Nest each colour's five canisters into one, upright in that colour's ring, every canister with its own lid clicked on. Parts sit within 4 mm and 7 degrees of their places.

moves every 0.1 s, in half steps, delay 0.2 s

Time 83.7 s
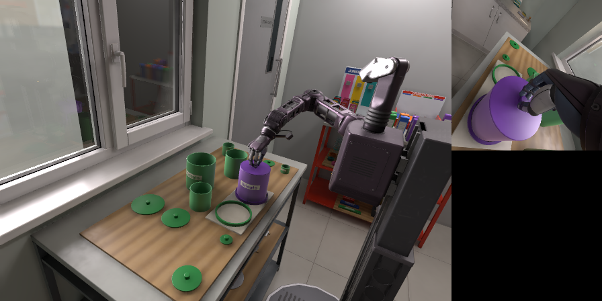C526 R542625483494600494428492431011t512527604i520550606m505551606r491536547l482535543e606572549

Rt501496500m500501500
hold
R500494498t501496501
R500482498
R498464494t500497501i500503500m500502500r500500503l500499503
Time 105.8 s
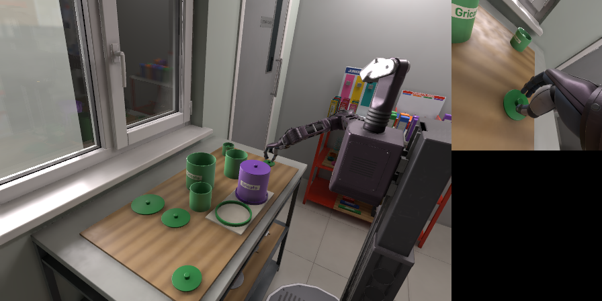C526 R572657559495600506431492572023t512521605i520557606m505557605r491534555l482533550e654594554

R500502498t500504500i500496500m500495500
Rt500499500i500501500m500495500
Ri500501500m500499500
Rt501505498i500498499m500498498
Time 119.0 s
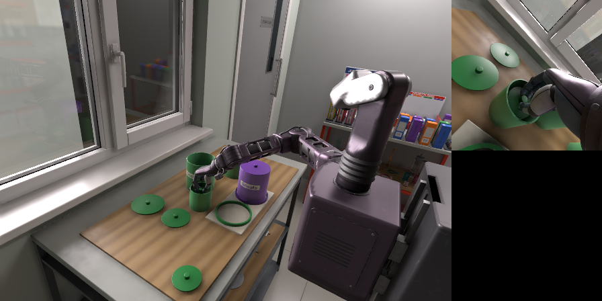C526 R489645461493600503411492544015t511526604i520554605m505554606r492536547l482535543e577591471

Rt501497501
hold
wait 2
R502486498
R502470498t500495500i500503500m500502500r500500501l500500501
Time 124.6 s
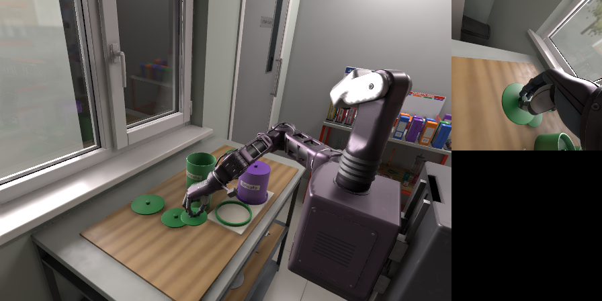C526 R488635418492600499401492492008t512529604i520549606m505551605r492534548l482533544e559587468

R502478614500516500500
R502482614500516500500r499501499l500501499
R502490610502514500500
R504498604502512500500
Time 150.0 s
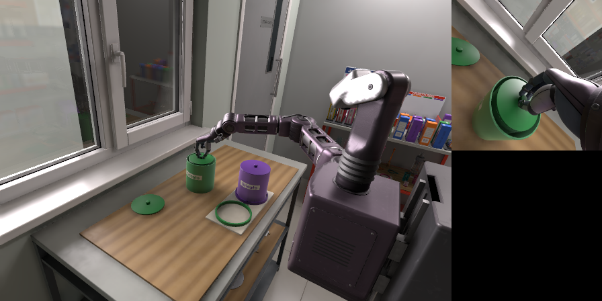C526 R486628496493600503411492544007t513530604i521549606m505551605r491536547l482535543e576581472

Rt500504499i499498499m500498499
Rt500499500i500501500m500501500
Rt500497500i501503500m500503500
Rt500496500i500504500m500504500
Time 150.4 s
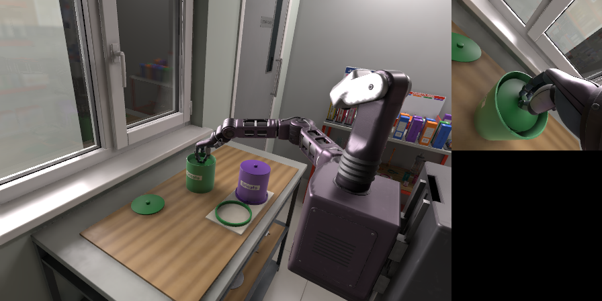C526 R486632496492600504411492544008t513530604i521549606m505551606r491536547l482535543e576582472

hold
hold
Rt500497500i500501500m500500499
Rt500496500m500499500
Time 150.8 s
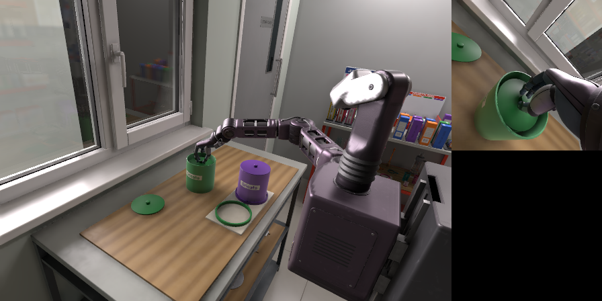C526 R486632496493600504411492544014t513528604i521554606m505555606r491536547l482535543e576582472

hold
hold
R500486498t501497501
R500470496t501494501i500503500m500502500r500500501l500500501
R496444494t500496501r500500503l500498504
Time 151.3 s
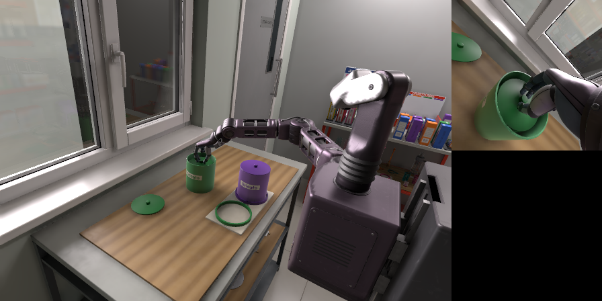C526 R486632496493600503411492544016t513526603i521554606m505554606r491536547l482535543e576582472

R490432488t499499501i499502500r500499503l500499503
R469442471t499501500r500498506l501499505
R447468451m501500500r500499503
R427496435r500500503l501499503e438486487
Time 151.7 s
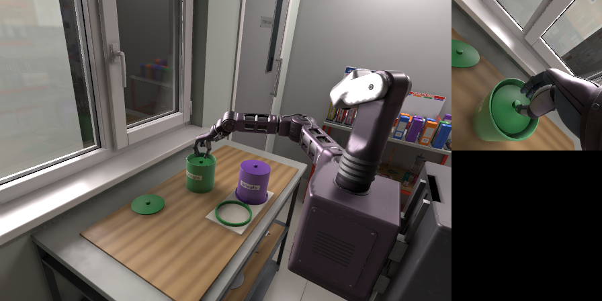C526 R485623495493600504411492544023t513521605i521557606m505556606r491536549l482534545e576579471

R415516428r500500502l500499502
R412532426r500499502l500500501
R414540426r500500501l500500501
R416546426r500500501
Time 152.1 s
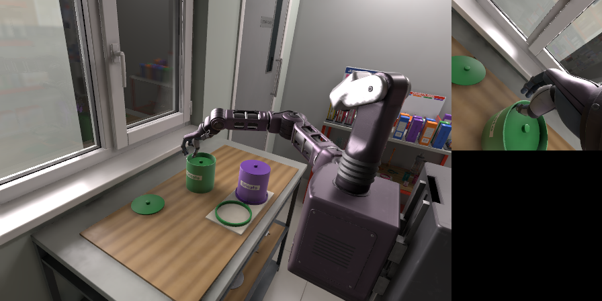C526 R472621484493600504410492544022t513522604i520557606m506556606r491535554l482533549e564577469

R419548428
R421552430
R425558431e419528450
R433564439
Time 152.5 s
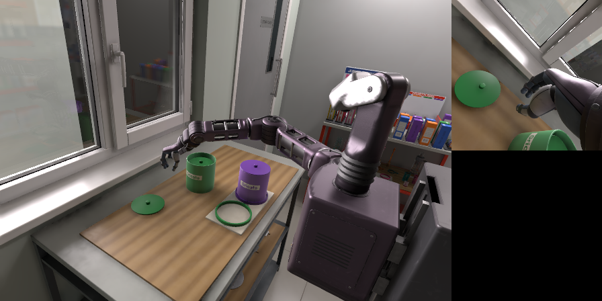C526 R455630470493600503411492544021t513522604i520557606m506556606r491534555l482533550e547581462

R443568449
R465560467
R484542482
R496520494
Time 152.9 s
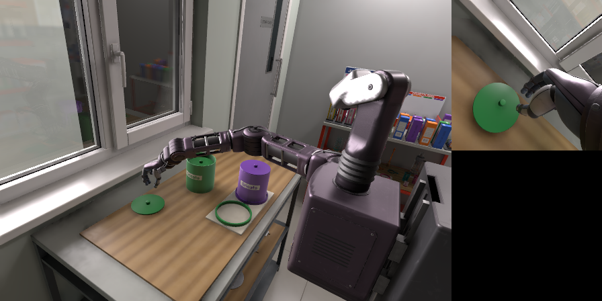C526 R442643458493600503410492544021t513522604i520557606m506556606r491534555l482533550e532588452

R500506498
hold
hold
hold
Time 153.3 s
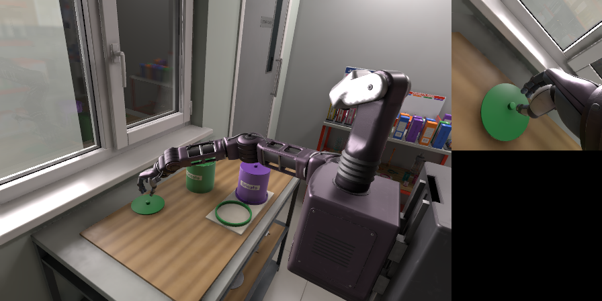C526 R439649456493600504410492544021t513522604i520557606m506556606r491534555l482533550e530592449

R502512496
R502526496
R502538496
R500538498
R500532496
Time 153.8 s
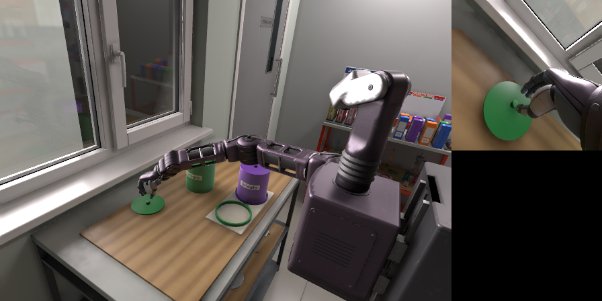C526 R439652456493600503411492544021t513522604i520557606m506556606r491534555l482533550e529593449

R500522496t500505500i500493500m500494500
R502514498
Ri500493499m500494499
R500500498t500504500i500493499m500494499
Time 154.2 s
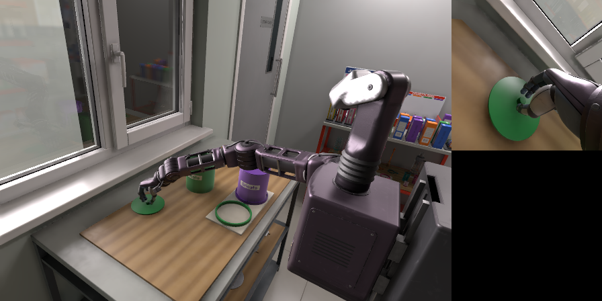C526 R439658456493600503410492544017t513524604i520554606m506554606r491534555l482533550e529597447

Rt500499500i500493500m500496500
Rt500503499i499498499m499499499
Rt501511497i499497498m499497498r500500499l500500499
Rt502518494i498496497m499495497r500500497l501500498
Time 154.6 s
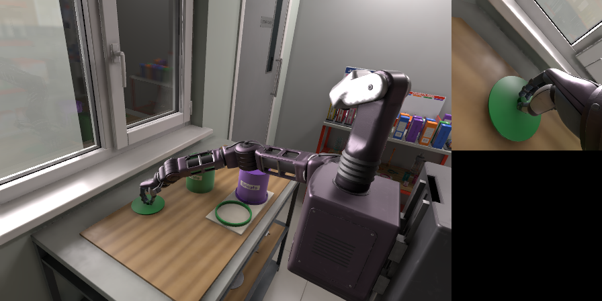C526 R439659456493600504411492544010t512525605i521547606m506549606r491534555l482533550e529598447

Ri499494497m500493497
Ri498491497m500492497l501501498
R502486498r500500498l501500498
R502470498r500500498
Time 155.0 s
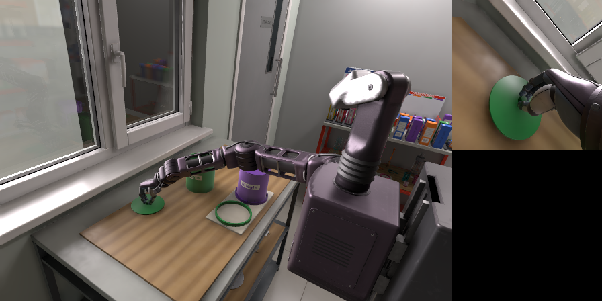C526 R439659456493600503411492544008t513529604i520549605m505550605r491534553l482533548e529598447

R502442500t501515495r500500498l500500498e506462514
R504420502500498500500e506446518
R512402506r500500498l500500498e519440526
R520394514
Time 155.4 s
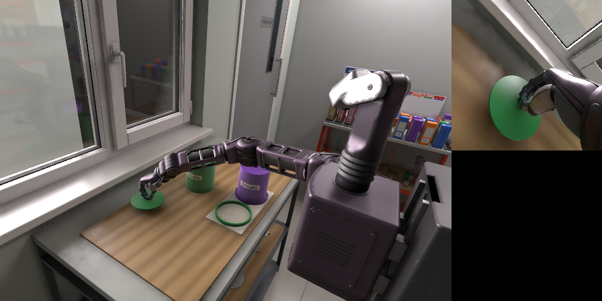C526 R440651456493600504411492544008t513528604i520548605m505549605r492534551l482533546e529594448

R532394523500498498500
R543402535500496498500r500501498l500501499
R555416545500494500500
R565430553500492500500
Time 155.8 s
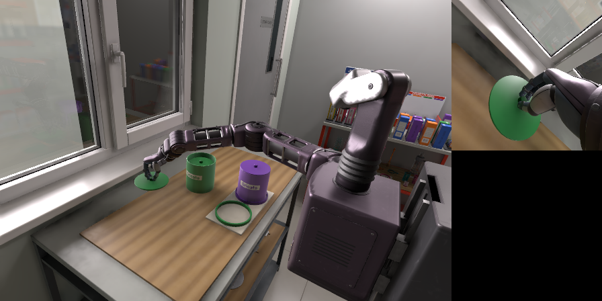C526 R444631460493600504410492542008t513528604i520548605m505549605r492534549l482533544e534583454

R573446561500492500500
R579460566500490500500e579480538
R581474568500490500500
R583482570500490498500
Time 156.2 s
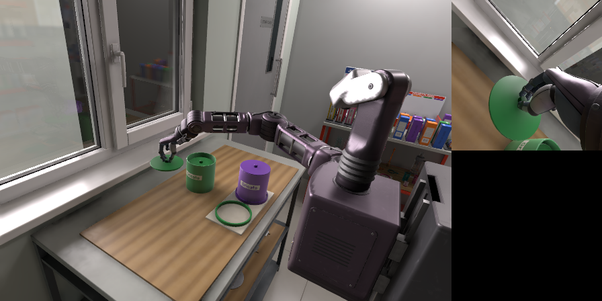C526 R457619472492600503408492538008t513528604i520548605m505549605r492535548l482534544e548577463

R583490570500490498500
R583496570500490500500
R577506564500492500500
R567514555500494500500
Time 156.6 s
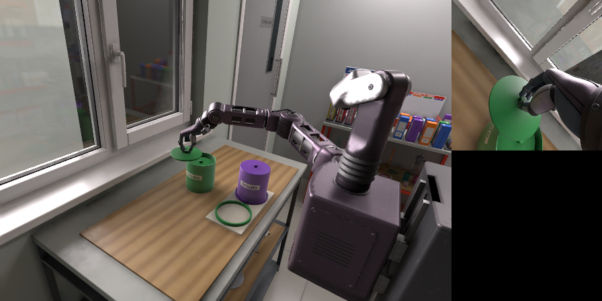C526 R474616486493600503405492531008t513528604i520548605m505549605r492535548l482534544e563576469

R545520535
R524522518
R508516504
hold
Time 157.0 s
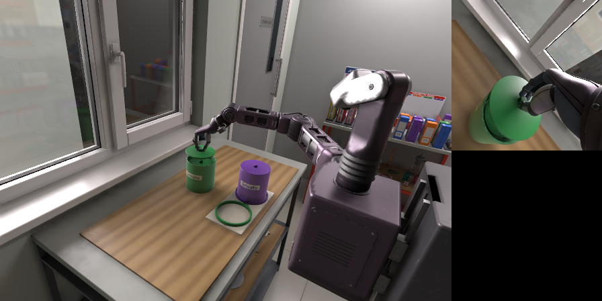C526 R485619496492600502404492528008t513528604i520548605m505549605r492535548l482534544e575579471

hold
hold
R502506496
R502516494
R502520494
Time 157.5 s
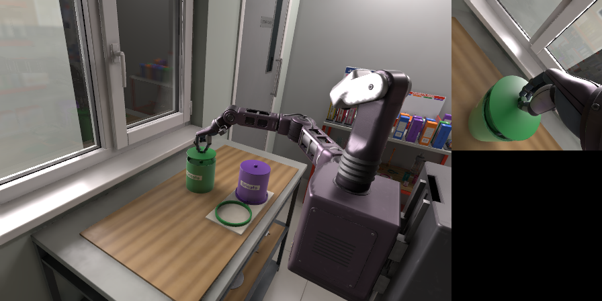C526 R486621497492600502404492528008t513528604i520548605m505549605r492535548l482534544e575580471

R502518494
R500516496e500500500
R500516498
R500522498
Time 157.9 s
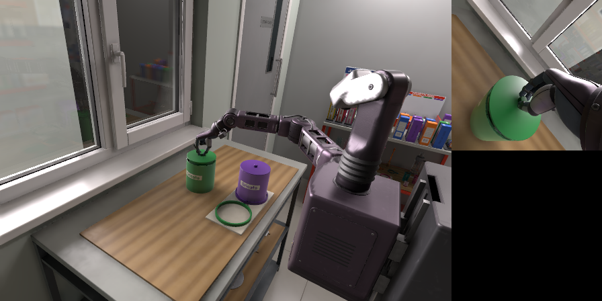C526 R486624497492600502404492528008t513528604i520548605m505549605r492535548l482534544e576582472

R500530498
R500536498
R498546500
R498546502
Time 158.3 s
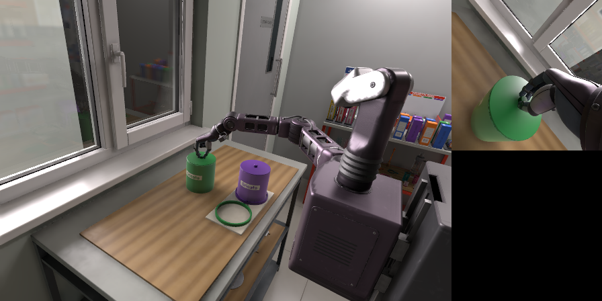C526 R486627496491600503404491528007t512528604i520548605m505549605r492535548l482534544e576582472

hold
hold
R496540504
R496532502
